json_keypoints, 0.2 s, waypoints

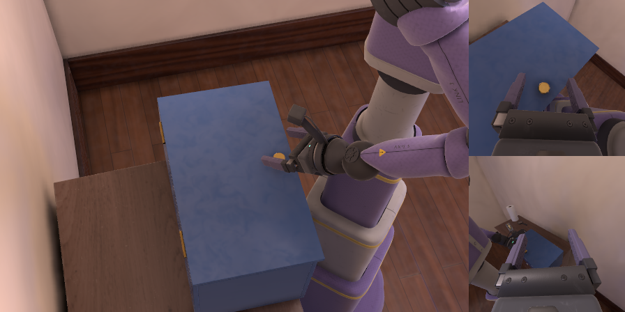R 320 -68 1456, 4 100 -7, 100 -3 6, 68. L 143 187 1109, 81 -10 -57, -13 -99 0, 68. Camera -57 743 2015, 25 -46 -85, -86 -51 3
{"right": {"points": [315.4, -187.6, 1464.6, 276.0, -66.5, 1453.8, 363.8, -69.5, 1458.6]}, "left": {"points": [45.5, 199.1, 1177.7, 137.6, 143.0, 1109.1, 148.6, 230.3, 1109.0]}}

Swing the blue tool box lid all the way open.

{"right": {"points": [315.1, -187.7, 1464.7, 275.7, -66.6, 1453.8, 363.5, -69.5, 1458.7]}, "left": {"points": [45.1, 200.2, 1168.4, 137.4, 145.6, 1099.8, 148.1, 229.9, 1099.7]}}
